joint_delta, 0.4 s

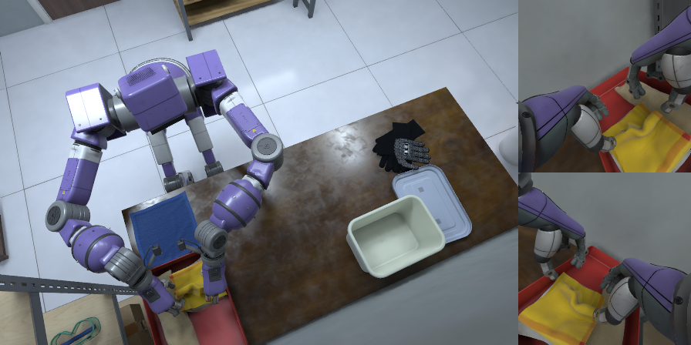R joints 111 35 -57 85 61 -74 35, 672 -116 114, 0 18 -98, 98 19 3, 40, tips 15 20 124, 24 75 125, 6 75 125, -10 41 65. L joints 133 21 -93 78 69 -60 61, 679 -11 110, 1 -18 -98, -99 12 -4, 42, tips 15 -20 124, 23 -76 125, 6 -76 125, -10 -40 65. Torso joints 266. Base. Camera 768 123 1200, -33 11 -94, 33 94 0

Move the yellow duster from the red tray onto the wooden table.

R464498493500494535476494t500505499i500496500m500497500r500500500 L473490470502462522552496t500498500i500502500m500502500r500500501 B500500500
